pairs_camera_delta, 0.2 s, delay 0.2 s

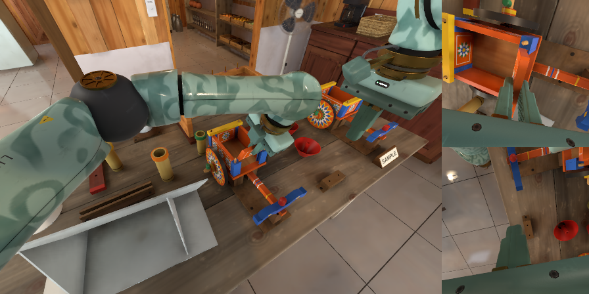R 265 -28 351, 1 71 71, -49 -61 62, 0. L 93 3 495, -18 45 87, 46 82 -33, 9. Base. Head 0 45. Camera 547, 0 -71 -71

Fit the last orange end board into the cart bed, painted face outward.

R: position x=+0 y=+0 z=+0 | L: position x=-1 y=+1 z=+2 rotation rx=-7.2 ry=+3.0 rz=-3.0 grip=-9 | base forward=+0 left=+0 turn_left=+0.0
